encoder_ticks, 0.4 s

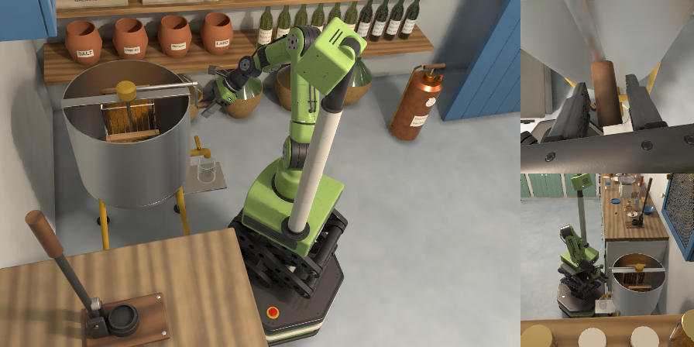R joints 57 32 27 120 -29 19 112, 421 -73 838, 48 47 -74, 70 -71 1, 43. Torso joints 57. Camera -243 982 2001, 24 -60 -77, -87 -48 11
2700,2414,2353,3419,1717,2265,3325,43,57

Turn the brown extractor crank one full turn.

2699,2415,2352,3417,1718,2266,3326,37,57
